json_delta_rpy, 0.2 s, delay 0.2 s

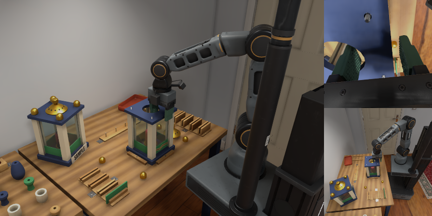R 341 193 982, 0 0 -100, -98 -21 0, 62. Base. Camera -392 776 1516, 69 -55 -48, -61 -79 2

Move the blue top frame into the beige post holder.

{"arm": {"grip": 0.23}}
